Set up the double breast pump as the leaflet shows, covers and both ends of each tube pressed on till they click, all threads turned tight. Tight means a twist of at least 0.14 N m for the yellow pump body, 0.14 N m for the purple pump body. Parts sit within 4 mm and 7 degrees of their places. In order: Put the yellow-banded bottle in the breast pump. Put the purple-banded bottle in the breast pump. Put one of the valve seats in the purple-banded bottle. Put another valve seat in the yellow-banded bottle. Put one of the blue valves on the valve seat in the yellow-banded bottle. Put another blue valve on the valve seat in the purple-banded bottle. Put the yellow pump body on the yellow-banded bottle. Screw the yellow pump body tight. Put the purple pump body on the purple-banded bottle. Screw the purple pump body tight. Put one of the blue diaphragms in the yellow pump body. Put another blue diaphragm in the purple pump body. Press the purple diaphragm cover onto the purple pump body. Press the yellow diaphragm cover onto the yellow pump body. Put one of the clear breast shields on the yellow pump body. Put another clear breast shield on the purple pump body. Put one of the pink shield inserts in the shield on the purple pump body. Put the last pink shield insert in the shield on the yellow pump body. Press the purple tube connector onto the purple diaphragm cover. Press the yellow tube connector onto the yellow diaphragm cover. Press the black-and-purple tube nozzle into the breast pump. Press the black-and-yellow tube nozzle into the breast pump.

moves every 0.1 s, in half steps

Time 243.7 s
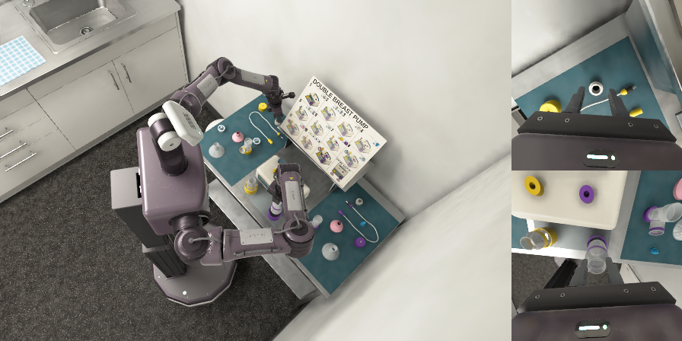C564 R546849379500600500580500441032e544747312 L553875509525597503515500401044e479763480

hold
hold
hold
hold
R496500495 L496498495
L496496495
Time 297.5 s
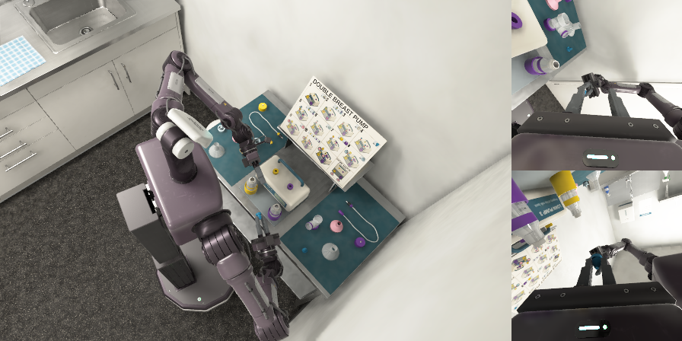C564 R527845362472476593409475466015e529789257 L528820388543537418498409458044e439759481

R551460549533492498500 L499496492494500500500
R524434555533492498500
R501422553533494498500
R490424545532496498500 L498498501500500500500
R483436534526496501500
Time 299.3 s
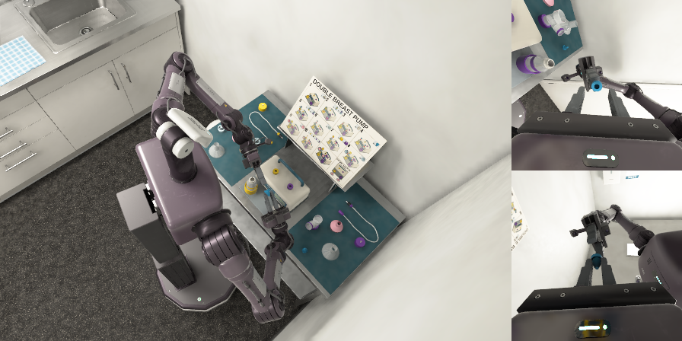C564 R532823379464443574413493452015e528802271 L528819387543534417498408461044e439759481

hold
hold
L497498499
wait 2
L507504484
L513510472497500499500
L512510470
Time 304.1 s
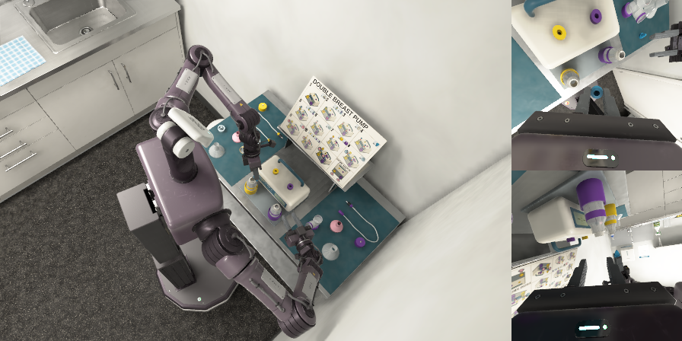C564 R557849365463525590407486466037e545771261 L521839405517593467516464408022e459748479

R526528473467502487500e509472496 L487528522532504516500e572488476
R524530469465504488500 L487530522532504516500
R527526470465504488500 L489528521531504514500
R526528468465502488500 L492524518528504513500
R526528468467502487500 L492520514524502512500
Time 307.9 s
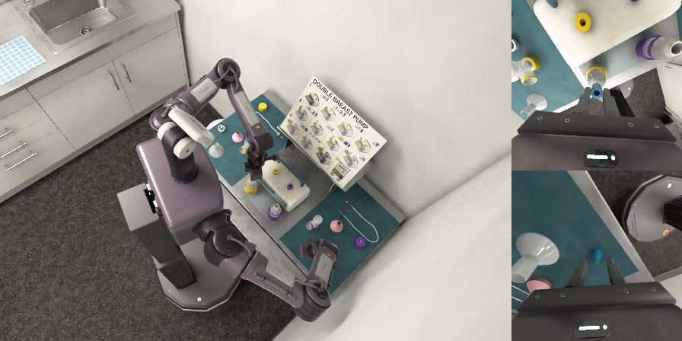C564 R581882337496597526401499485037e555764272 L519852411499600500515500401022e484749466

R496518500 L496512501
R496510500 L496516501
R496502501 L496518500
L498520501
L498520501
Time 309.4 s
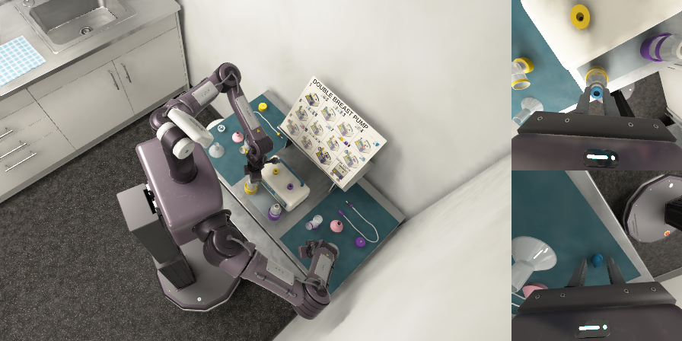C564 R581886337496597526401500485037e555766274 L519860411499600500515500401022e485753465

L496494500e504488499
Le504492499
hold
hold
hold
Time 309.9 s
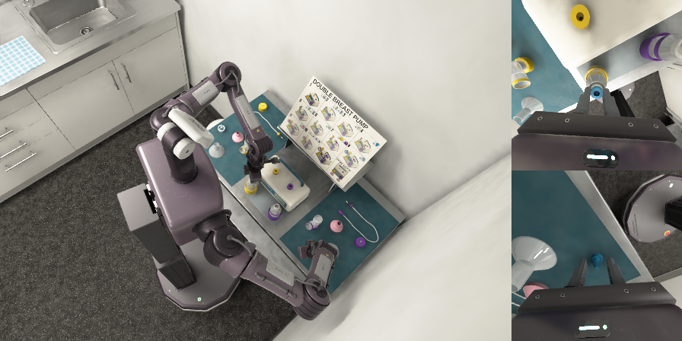C564 R581886337496597526401500485037e555766273 L519859411500600500515500401022e485752465

hold
R496500501500500500478 L498500501500500500515
hold
hold
hold
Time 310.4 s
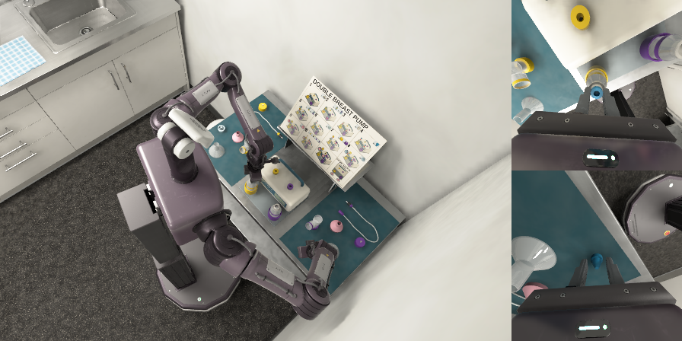C564 R581886337496597526401500485027e555766273 L519859411499600500515500401029e486752465

hold
hold
R497486503503500501497 L498488501497500497500
R492464507510498503500 L497466499492500497500
R483452517520498507500e491480476 L497452497484498493500
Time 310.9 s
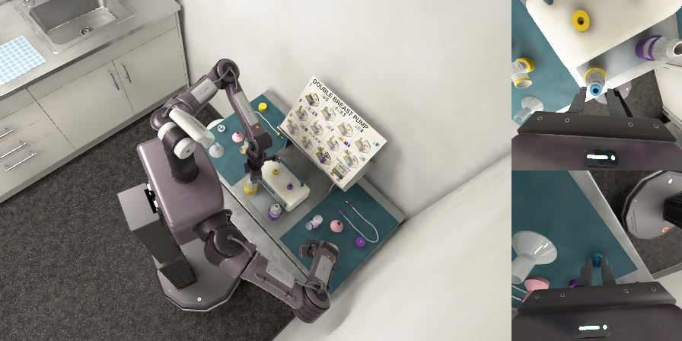C564 R580881339494595531401498484015e554764271 L519854411501600496515495401037e483750467

R475454529528496511496 L498452494476496488500
R470458538533496513509 L500452494471496486506
R464462540536496514500 L502454493468496484500
R464464540536496514500 L503452490468496484500
R465464542536496514500 L502450489469496486500
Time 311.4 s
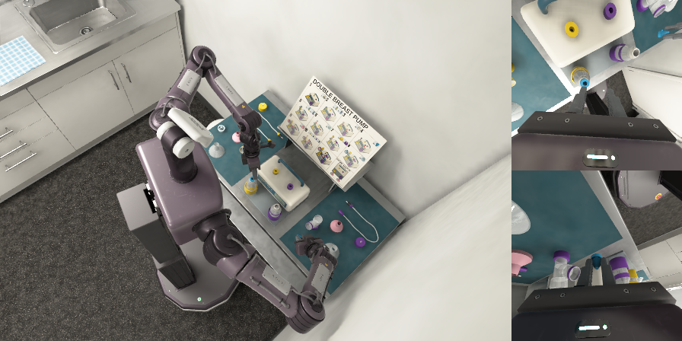C564 R571870349480579558403491479015e550763264 L520841408516594469516466407041e462747478

R467464541535496512500 L504450488469498486500
R464466540535496512500 L502452489469498486500
R462466540536496514500 L501450487468496484500
R464466540536496514500 L502450484468496484500
R463466538535496512500 L504452481469498486500
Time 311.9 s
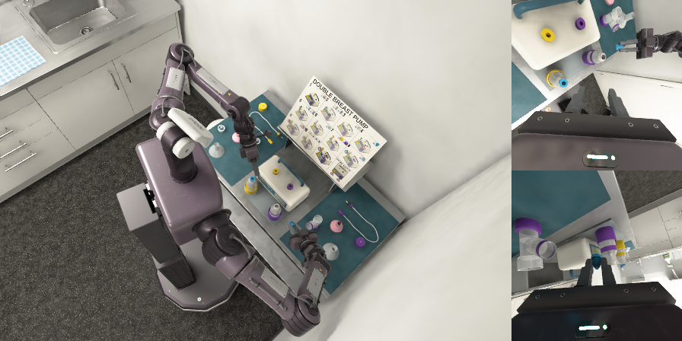C564 R562861360469552579405487471016e548767262 L521827405529577444512438422043e441749482

R465464537537496511500 L506452476467498487500
R463464538537496513500 L507460469467498487500
R463464536536498514500 L513470461469496486500
R463464532535498512500e496530512 L517480455467496487500e506514500
R462462530535498512500 L517490455467498487500
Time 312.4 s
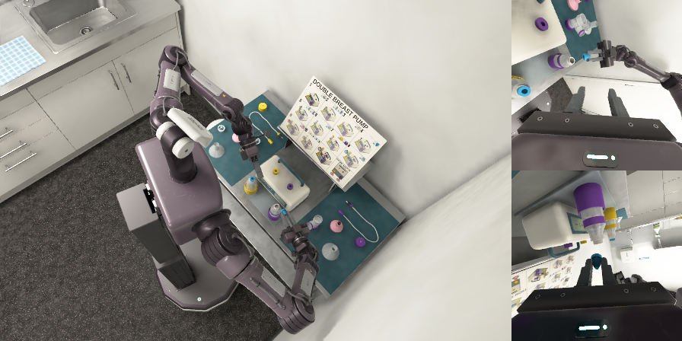C564 R552851370462518591408487464016e546774264 L525818395539552424504417445043e435752481

R461462528535498512500 L516498459470498488500
R460460524536498514500 L514502464474498489500
R460458518536498514500 L509502473482500492500
R457458510535498512500 L503502486490500495500
R457456504537498511500 L500500494
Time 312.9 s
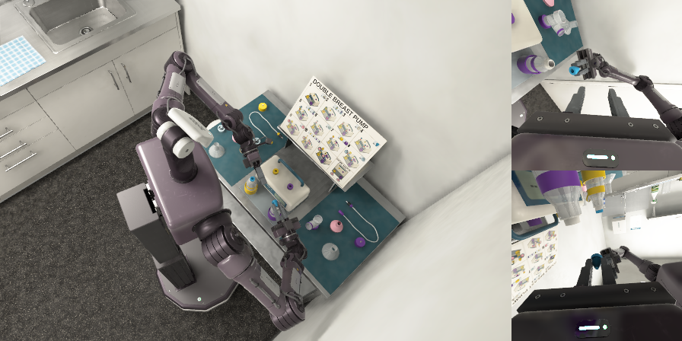C564 R541840375460483590410488458016e541785266 L529819387543535417498408461043e440759481

R463452504537498511500
R469448508536498514500
R473446513536498514500
R478450515533498513500
R482456515530498510500
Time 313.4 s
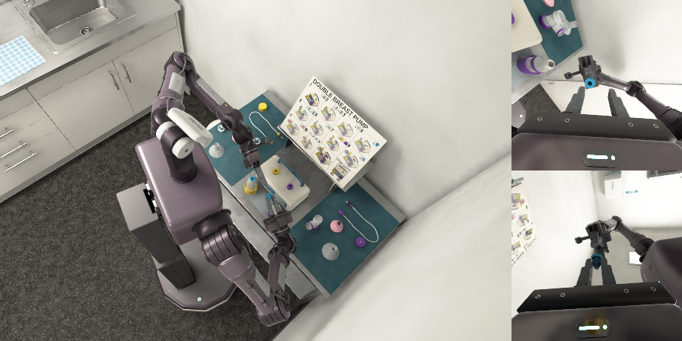C564 R534826378462450578412492453016e532798269 L529819388543535417498408461043e440759481

R489468511522500507500 L499498498
R494482507512500504500
hold
hold
hold
R497498499
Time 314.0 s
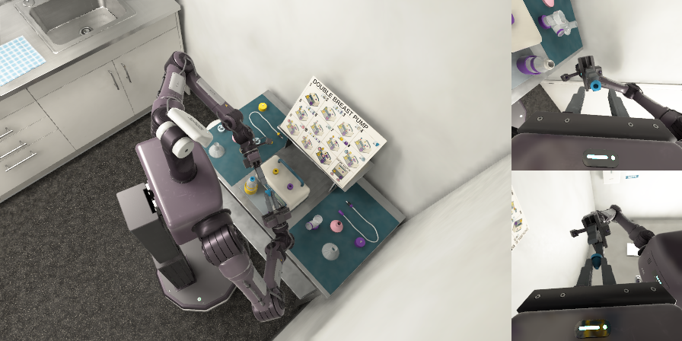C564 R533823380464443573413494452016e528803272 L529819387543535417498408461043e440759481

hold
hold
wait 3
R499500496 L497498497
hold
hold
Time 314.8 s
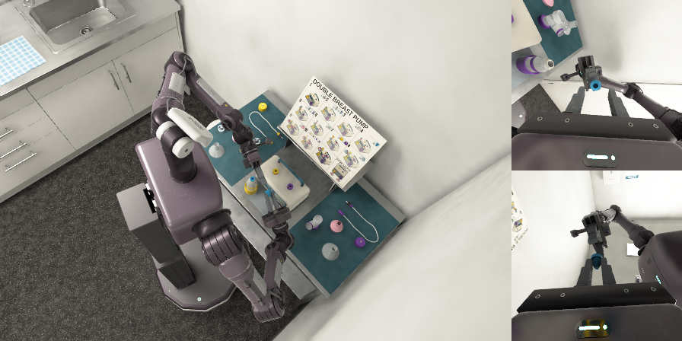C564 R533823379464443573413494452016e528802271 L529819387543535417498408461043e440759481

hold
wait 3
L507508484497498499500
L517514472
L516514470
L512510476
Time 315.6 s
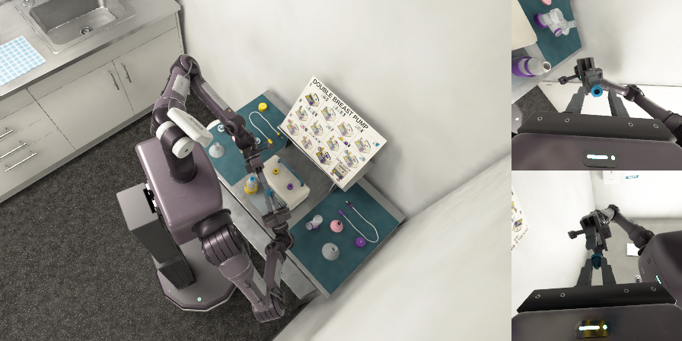C564 R533823379464443574413494452016e528802272 L531821383544534416498408462043e445762480

L503502486
L498498494
hold
hold
L497500499499500498469
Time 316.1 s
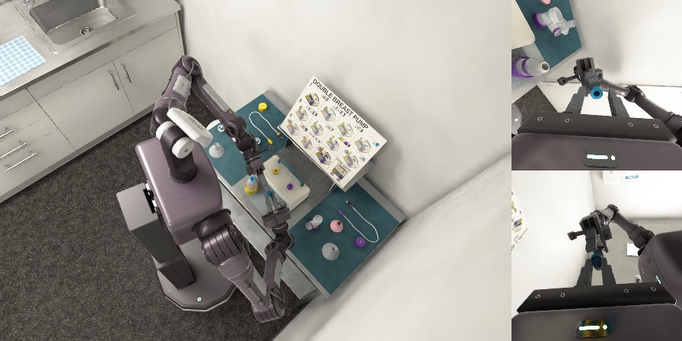C564 R533823379463443573413494452016e528802271 L532822381544534417498408462043e447763480

hold
L497498499500500500500
hold
hold
hold
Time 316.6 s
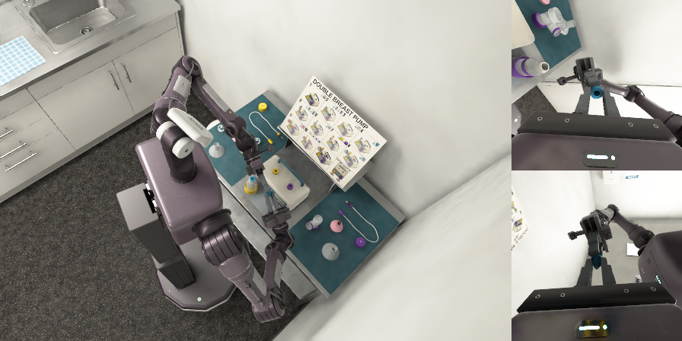C564 R533823379464443573413494452016e528802272 L532822381544533416498407462022e447763480

R499500498500500500515
hold
hold
R497498499
R498500494 L497498503
R509508473 L487492522503500501500
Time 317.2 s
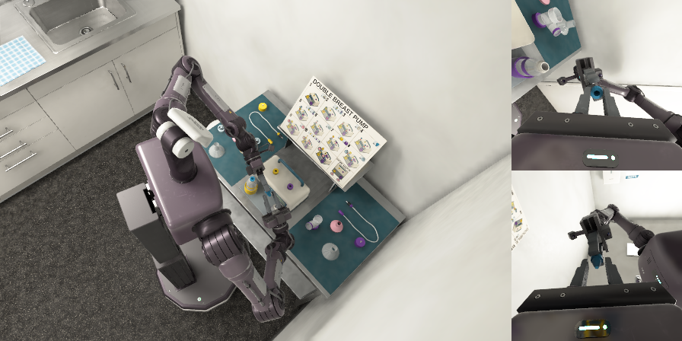C564 R533823379464443573413494452031e528802271 L532822381544533416498407462022e446763480

R518512446 L480488538506500504500
R503490426 L491502527514500509500
R483464417 L508520505525500516500
R469446415 L518530491531498518500e561482496
R465442421 L521532488531498520500
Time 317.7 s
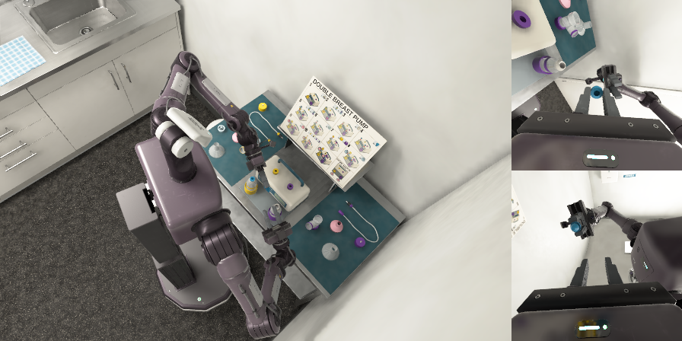C564 R532818360464443574413494452031e524793257 L532825386540551424508415447022e448757480

R469454432 L519530488531498520500
R474468444 L517528489531498518500
R481482469 L516528492531498518500
L516526492531496518500
L516526492531496518500
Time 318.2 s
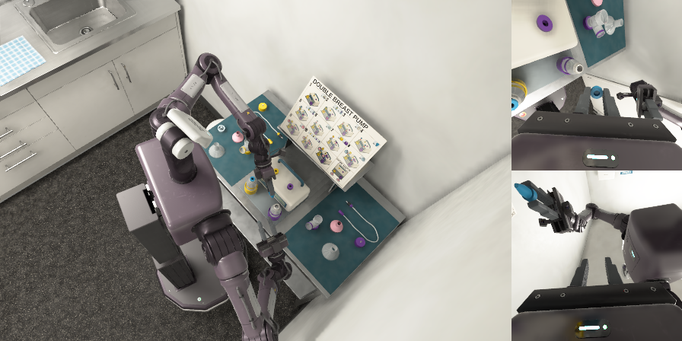C564 R527810348464443574413494452031e520784248 L537832384530575441522435428022e470753475

L515526490531498518500
L517526489530498516500
L515526490530496516500
L514524492533496517500
L512524493533496517500e577480421
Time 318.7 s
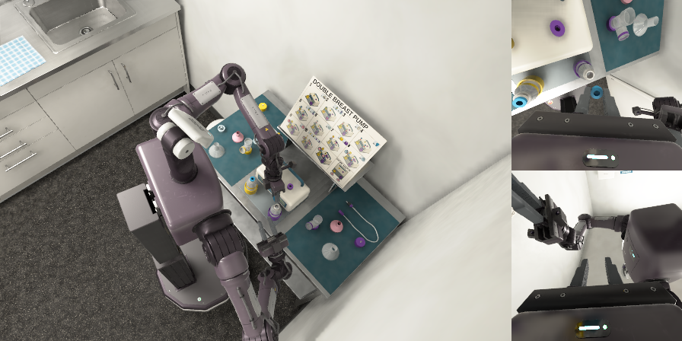C564 R527810348464443573413494452031e520784248 L543841380516594470534466412022e492749459

L512526493532496516500
L512526493529498514500
L507524497527498515500
L504518499524496512500
L500512500515498505500
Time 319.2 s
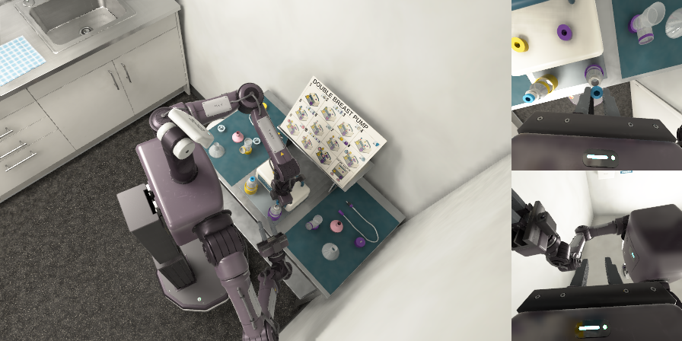C564 R527810348464443573413494452031e520784248 L547847379502600497540496408022e507747437

L496504501505500502500
L497500503
L497500503500500500500
L498500501
hold
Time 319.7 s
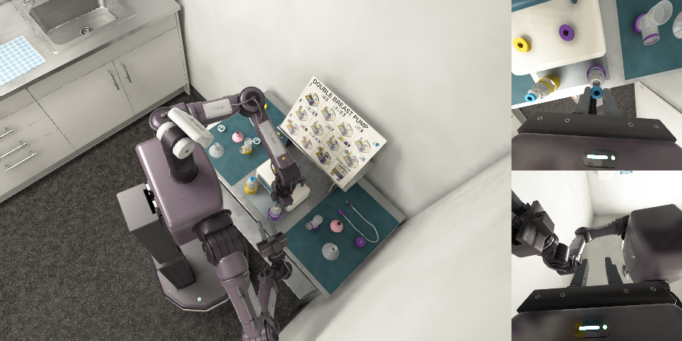C564 R527810348464443573413494452031e520784248 L547848379500600499540499408022e508747434

hold
hold
hold
hold
L496498501
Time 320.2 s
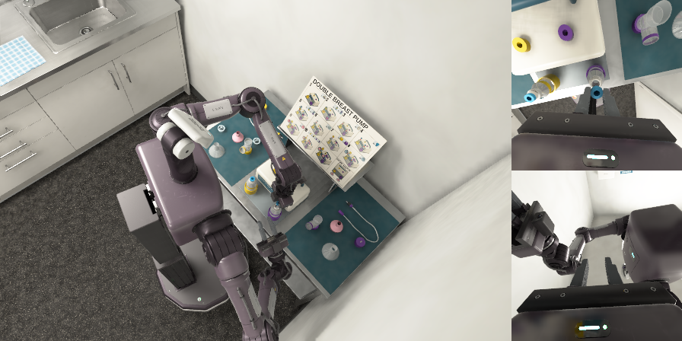C564 R527810348464443573413494452031e520784248 L547848379500600499540499408022e508747434

L496498501
L496498501
R494500502
L497498503
R497498503
L496498501
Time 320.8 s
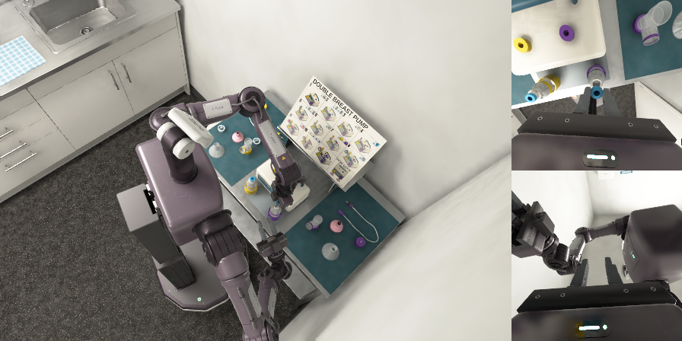C564 R527810348464443573413494452031e520784248 L547848379501600499540499408022e508747435

hold
hold
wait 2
L496512500
L494524500
L494524500
